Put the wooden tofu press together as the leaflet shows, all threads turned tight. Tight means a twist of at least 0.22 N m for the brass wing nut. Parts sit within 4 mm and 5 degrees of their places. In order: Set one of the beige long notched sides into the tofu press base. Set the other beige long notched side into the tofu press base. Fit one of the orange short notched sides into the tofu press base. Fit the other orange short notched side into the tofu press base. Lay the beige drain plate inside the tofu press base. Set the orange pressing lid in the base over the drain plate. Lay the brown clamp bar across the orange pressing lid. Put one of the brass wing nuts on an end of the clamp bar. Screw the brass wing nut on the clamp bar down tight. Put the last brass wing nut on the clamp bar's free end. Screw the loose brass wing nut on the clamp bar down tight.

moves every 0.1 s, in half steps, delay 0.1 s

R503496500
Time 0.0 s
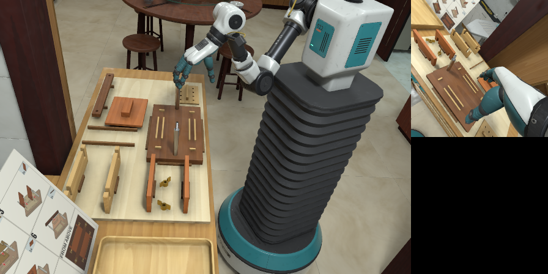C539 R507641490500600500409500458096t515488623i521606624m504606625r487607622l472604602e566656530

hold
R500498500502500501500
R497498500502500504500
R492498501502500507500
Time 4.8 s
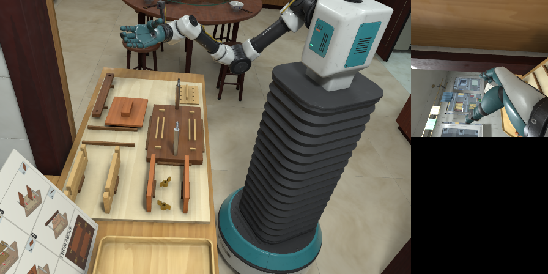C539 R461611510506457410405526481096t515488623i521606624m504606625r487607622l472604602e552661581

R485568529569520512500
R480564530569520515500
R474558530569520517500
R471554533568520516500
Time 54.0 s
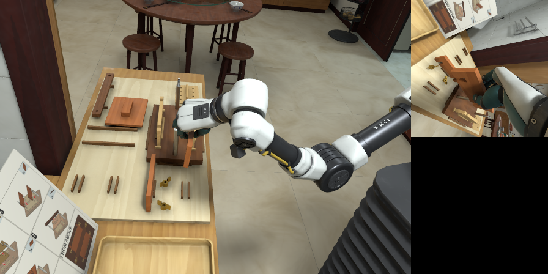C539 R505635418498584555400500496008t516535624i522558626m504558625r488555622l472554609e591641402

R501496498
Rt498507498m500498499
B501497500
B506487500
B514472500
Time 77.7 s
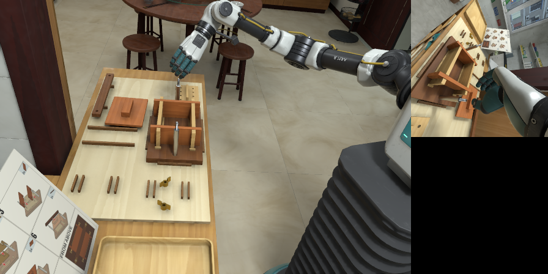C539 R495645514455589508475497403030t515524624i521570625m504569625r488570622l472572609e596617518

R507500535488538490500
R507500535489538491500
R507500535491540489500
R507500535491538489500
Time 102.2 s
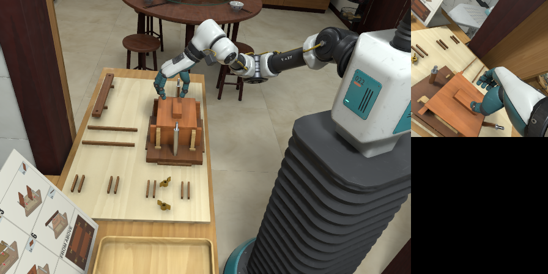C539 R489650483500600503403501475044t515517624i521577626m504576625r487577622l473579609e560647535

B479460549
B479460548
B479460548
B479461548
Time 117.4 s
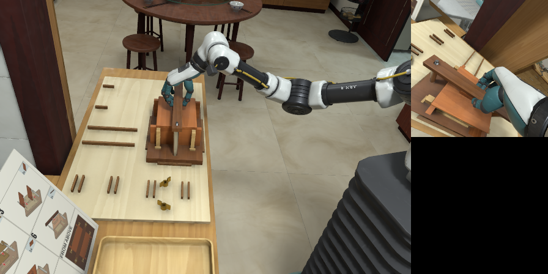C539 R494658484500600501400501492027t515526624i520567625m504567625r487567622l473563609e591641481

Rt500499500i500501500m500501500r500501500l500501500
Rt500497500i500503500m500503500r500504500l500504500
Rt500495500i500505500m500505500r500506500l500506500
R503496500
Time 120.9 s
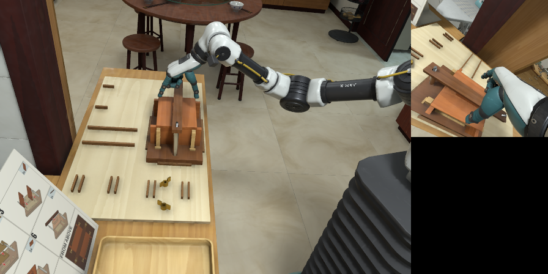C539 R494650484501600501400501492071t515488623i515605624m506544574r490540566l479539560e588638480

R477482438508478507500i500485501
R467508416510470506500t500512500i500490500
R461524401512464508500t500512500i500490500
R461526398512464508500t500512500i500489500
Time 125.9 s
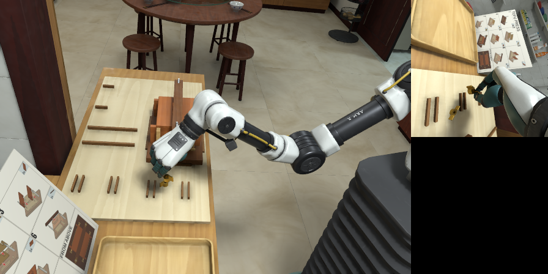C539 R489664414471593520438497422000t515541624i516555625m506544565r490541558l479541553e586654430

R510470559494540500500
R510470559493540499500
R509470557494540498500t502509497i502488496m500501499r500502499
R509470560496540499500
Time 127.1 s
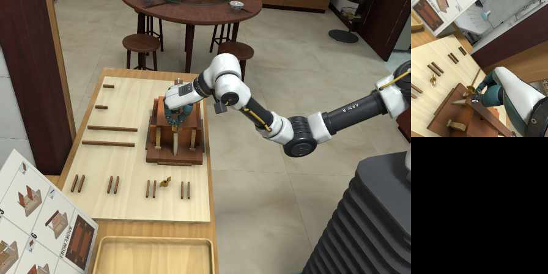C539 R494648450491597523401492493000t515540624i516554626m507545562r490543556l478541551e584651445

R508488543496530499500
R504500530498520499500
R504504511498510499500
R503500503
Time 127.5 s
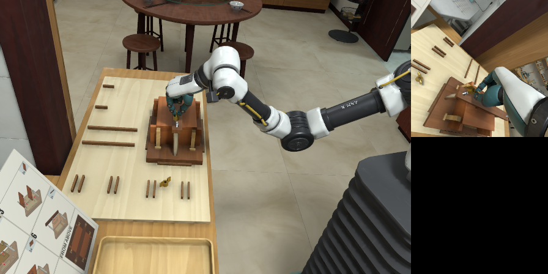C539 R494648457495597522401493509000t515540624i516554626m507545562r490543556l478541551e584650448

hold
hold
R507498498509496502500
R511500496517494504500
R510504495
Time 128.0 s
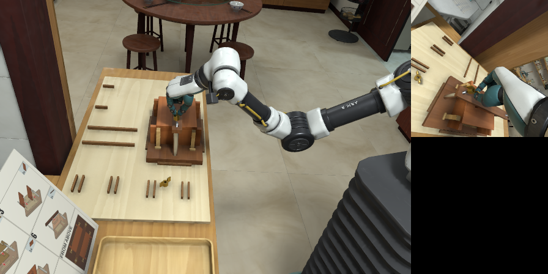C539 R495648457494597525401492507000t515540624i516554626m507545562r490543556l478541551e584651448

R504506495507498501500
R503506500
R503506500
R504502498
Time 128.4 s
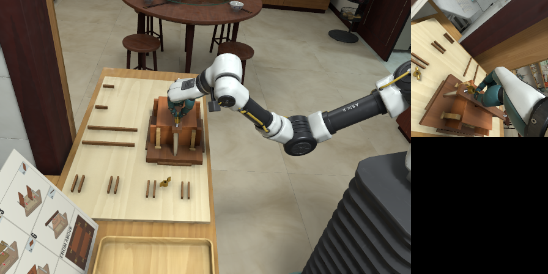C539 R495650457493595530401491505000t515540624i516554626m507545562r490543556l478541551e586653446

R503500497
R502500494
R502500494
R504498493504500501500
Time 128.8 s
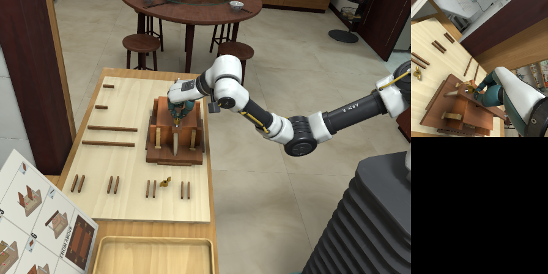C539 R495651456493595530401491506000t515540624i516554626m507545562r490543556l478541551e586653446

R504496493507500501500
R504498493511500502500
R502498494513500500500
R502500494513500500500t503509496
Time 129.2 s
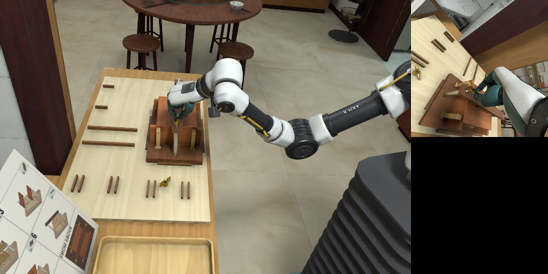C539 R496651456493593536401490505000t515540624i516555626m507545562r490543556l478541551e587654443

R502498494511500499500
R503498497507500501500
hold
hold
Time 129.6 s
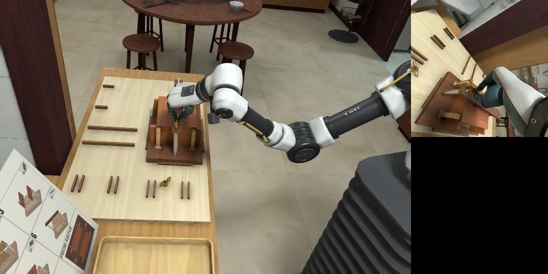C539 R495651456492591541401490505000t515540624i516554626m507545562r490543556l478541551e587655441

hold
R504500498498500499500
R503502500495500496500
R503504500494500495500
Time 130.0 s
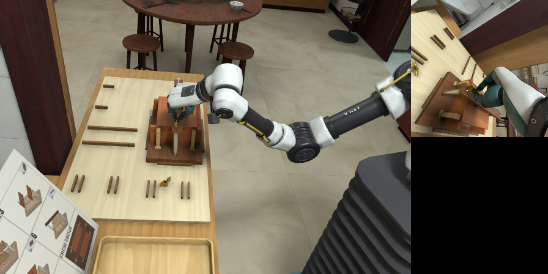C539 R496652456493592540401491505000t515540624i516554626m507545562r490543556l478541551e587655441

R503502500494500498500t502507498i502492497
R503502500496500499500t500502499i500497499
R503502500498500499500t500499500i500501500
Rt500496500i499503500
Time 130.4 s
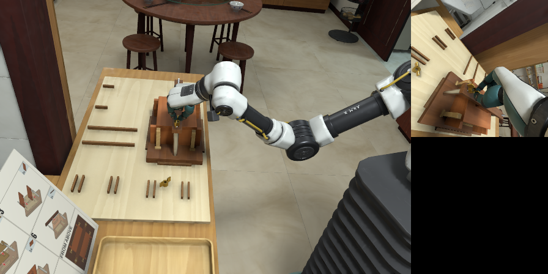C539 R496652456494593537400492505000t515540624i516555626m507545562r490543556l478541551e586654442

Rt500495500i499505500
Rt500482500i499518499m500499505r500498504l500500503
Rt500482501i499518500m500499504l500499503
Rm500499508r500498507l501498506
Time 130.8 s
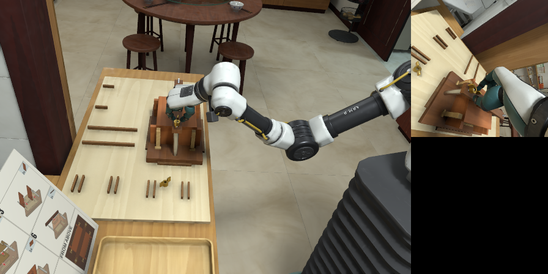C539 R496653456495593537400493505017t515525624i515570625m507544566r490541559l478541553e587654442

Rt500494500i500505500m500500506r500500504l500499503
Rm500500506r500500504l500500503
Rm500500504r500500502l500500502
Rr500500502
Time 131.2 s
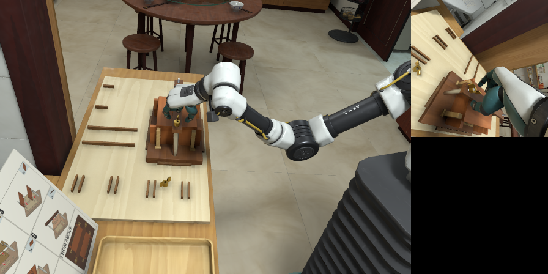C539 R496653456495593537400493505025t515519624i515575625m507544574r490541564l478540558e587654442

Rr500500502
Rl500500501
Rr500499501
hold
Rl501499501
hold
R511496499500496500500
R524496500500490500500
R539496504498486499500
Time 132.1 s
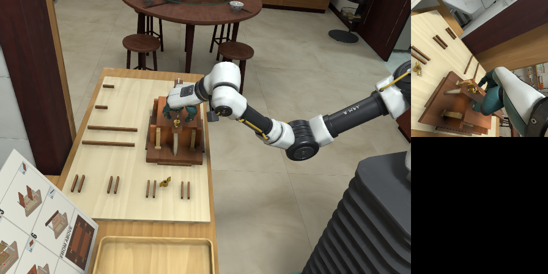C539 R496653456495593537400493503025t515519624i515575625m507544574r490540566l479539560e588655444

R546494505500484497500
R544494501500484497500
R539496486500482497500
R528498474498482499500i500496500
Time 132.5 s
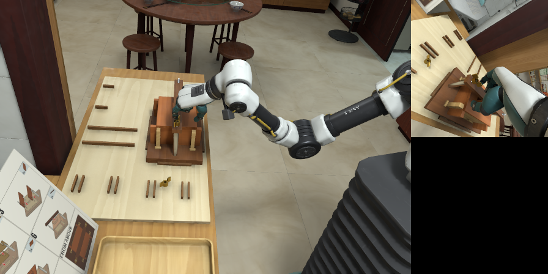C539 R504653457492593536400494493027t515519624i515579626m507544574r490540566l479539560e593659450

R514498462498482499500i501494500
R498498459498482499500i502493500
R479500463500482497500i502495499
R464500480500482497500i502498500
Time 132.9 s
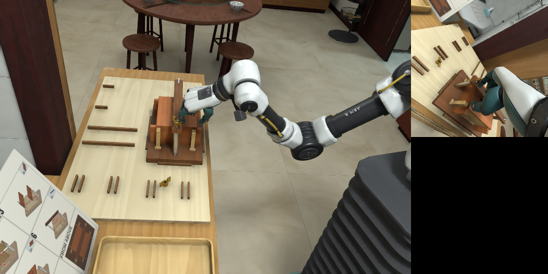C539 R506652451488593534402494481024t515519624i514572625m507544574r490540566l479539560e593659447

R457502500500482497500
R463500521500482497500i501503501
R474498536498484499500i500505500
R492496543498484499500i499507501
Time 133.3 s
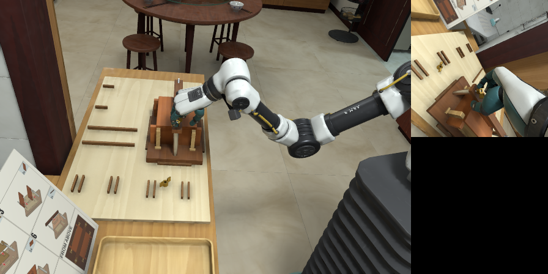C539 R498653451486594533405496469022t515519624i517569625m507544574r490540566l479539560e589655452

R511496546500484500500i498505500
R527494536500484500500
R539494523500484500500i498500500
R543494502498484499500i499497500
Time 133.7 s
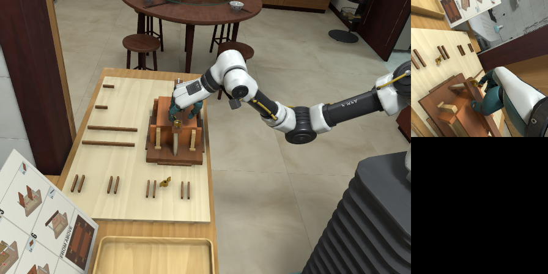C539 R499653459483594531408497460027t515519624i515578625m507544574r490540566l479539560e592654463

R540496484500482497500i499495500
R526496470500482497500i501493500
R512498458500482497500i502492500
R492500457498482499500i502495500
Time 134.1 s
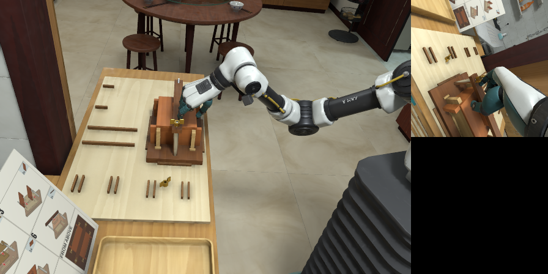C539 R505652458481594529413498451026t515519624i513577625m507544574r490540566l479539560e596654471

R475502465500482497500
R462502483500482497500i501500500
R456500505500482497500i501502500
R464498524498482499500i500504500
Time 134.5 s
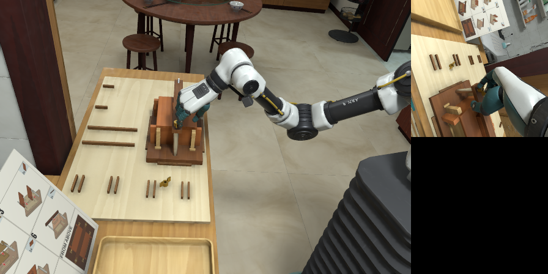C539 R500653452479594526420499439022t515519624i516568625m507544574r490540566l479539560e591652465

R476496537498484499500i499506500
R493496544500484500500i498505500
R512494544500484500500
R528494535501484498500
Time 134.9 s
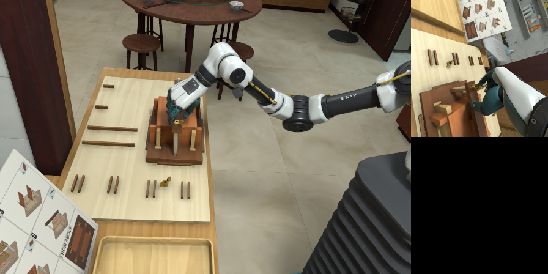C539 R496653458477595522428499430026t515519624i515577625m507544574r490540566l479539560e591647474

R538494520501484498500
R541496498498484499500i500496500
R537496482498482499500i501494500
R527498465500482497500i502492500
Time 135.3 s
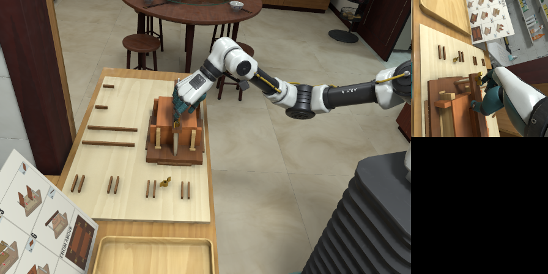C539 R501653462476595521435500424028t515519624i513580625m507544574r490540566l479539560e595645482

R509500455500480497500
R488502458500482497500
R471502470500482497500i501500501
R461502485500482497500i501502501
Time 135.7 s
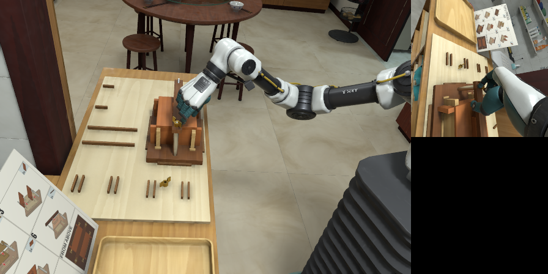C539 R503652456474595517444500417023t515519624i515570625m507544574r490540566l479539560e594646479

R456500505500482497500i501504501
R464498524501484498500i500506501
R475496539500484500500i499505500
R495496543500484500500i498502500
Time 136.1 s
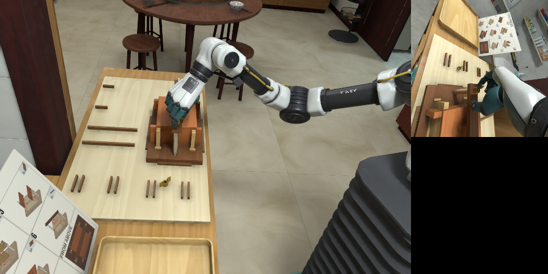C539 R495653456474596513455500411025t515519624i517573626m507544574r490540566l479539560e586642472

R512494542500484500500
R528494529501484498500
R539496515501484498500i500495499
R542496497501484498500i500493499
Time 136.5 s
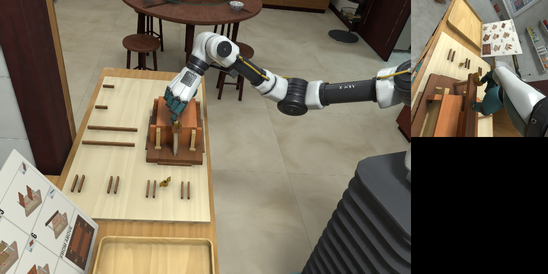C539 R495653463473596510465500406028t515519624i514580626m507544574r490540566l479539560e586638477

R538498477500482497500i502493499
R528500471500484497500i502495500
R515500479
R506502490i501500500
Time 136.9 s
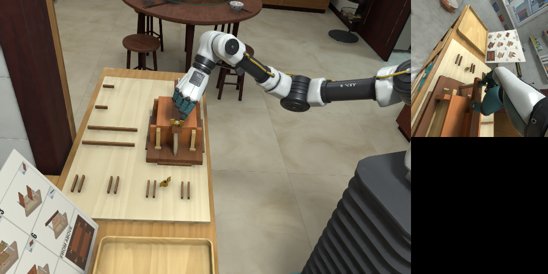C539 R502653461473596507476500403024t515519624i515571625m507544574r490540566l479539560e589638481

Ri501502500
Ri500504500
Ri500505501
R501500493501498498500i500505501
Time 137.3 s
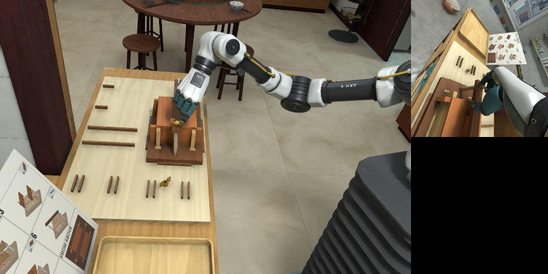C539 R502653460473596507476500403023t515519624i515571625m507544574r490540566l479539560e589638481

R496500480501492498500
R486502467501488498500i500504501
R473502467501484498500
R463500476501484498500
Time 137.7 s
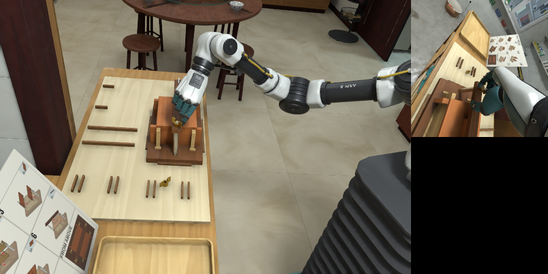C539 R501653458474596505481500402025t515519624i515573625m507544574r490540566l479539560e587639477

R460496495i500504500
R464496514i499504500
R478496531
R493496539i499499500
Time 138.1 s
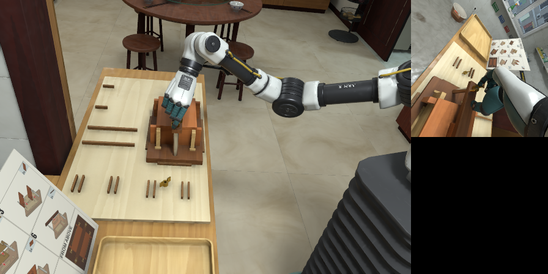C539 R492654457475597504488501401027t515519624i516578626m507544574r490540566l479539560e577632468

R514496539
R529496530i499495499
R539496515500500500500i500493499
R543492502t500504500i501499499
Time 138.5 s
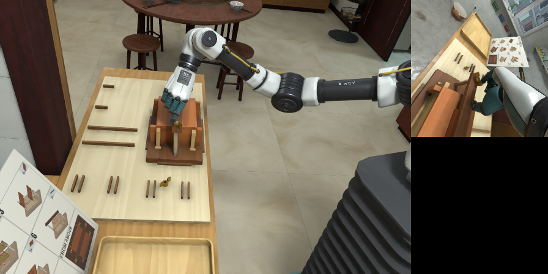C539 R494653464474596504487501401028t515519624i513580625m507544574r490540566l479539560e581633474

R535476496t500505500i502501500
R523464488t500503500i502495500
R506466466t501516497i503481497m500500498r500501498l500501498
R492480445t503531489i505466489m500500497r500500497l500500497
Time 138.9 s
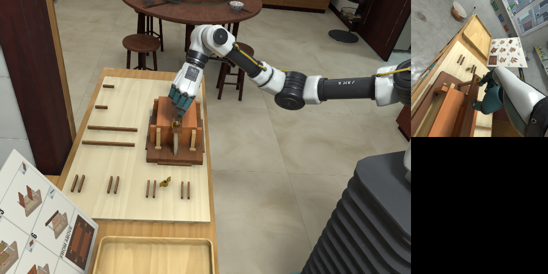C539 R498650464474596504487501401022t515523624i514576625m507544574r490540566l479539560e583633478

R482496438t504540482i506460482m500500497r500500497l501500497
R485506447t504531484i506471485m500500497r500500497l501500497
R492516469t499486505i498513506m500500502r500500502l500500502
R501520490t499486505i498512506m500500501r500501501l500500501
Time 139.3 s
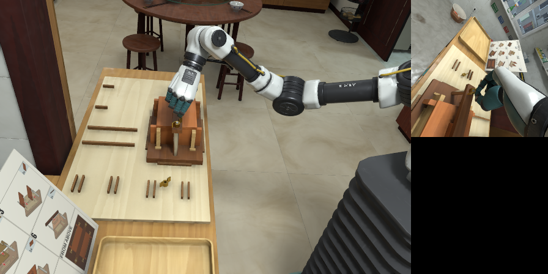C539 R495649453475597504488501401000t516543619i518552620m507544570r490540562l479539556e579635468

R504522501t499484505i498515505m499500502r500500502l500500502
R504524501500504500500t499489503i497515505m499500502r500500502l500500502
R501522496500518497500t500495501i498517504
R497520495500532494500t500499500i497519505m500500502
